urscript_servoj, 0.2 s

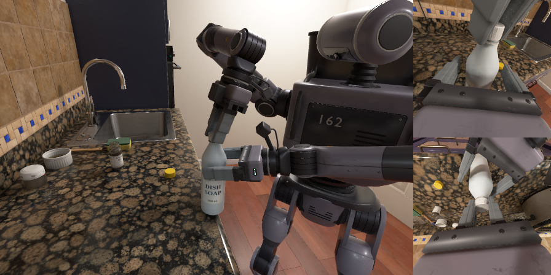R joints -26 137 48 113 112 -82 86, 417 -270 233, 28 -19 -94, 54 84 0, 30. L joints 97 -5 -106 87 -3 -15 -76, 416 -270 156, 26 -94 -22, -96 -26 -1, 93. Torso joints 380. Camera 825 -37 425, -78 -49 -39, -54 84 3
servoj([-0.4573, 2.3913, 0.8332, 1.9715, 1.9572, -1.4262, 1.4968]) # right
rq_move(175) # right
servoj([1.6891, -0.0950, -1.8494, 1.5143, -0.0517, -0.2685, -1.3202]) # left
rq_move(2) # left
set_torso([0.380])

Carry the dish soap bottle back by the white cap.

servoj([-0.4544, 2.3918, 0.8349, 1.9718, 1.9577, -1.4274, 1.4979]) # right
rq_move(255) # right
servoj([1.6875, -0.0931, -1.8500, 1.5164, -0.0533, -0.2693, -1.3211]) # left
rq_move(1) # left
